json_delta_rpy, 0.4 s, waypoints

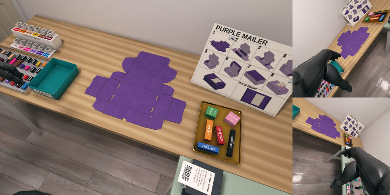R 345 -346 356, 0 0 -100, 100 0 0, 96, tips 15 -12 123, 21 106 124, 4 106 125, -13 107 122, -28 104 102. L 500 2 347, 0 0 -100, -100 0 0, 96, tips 15 12 123, 21 -106 124, 4 -106 125, -13 -107 122, -28 -104 102. Base. Camera 543 -481 754, 43 37 -83, 67 -75 2

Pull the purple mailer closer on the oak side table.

{"right": {"position": {"x": -0.1, "y": -0.7, "z": 0.1}}, "left": {"position": {"x": -0.1, "y": -1.0, "z": 0.1}}, "base": {"forward": 65.0, "left": -80.3, "turn_left": 5.1}}
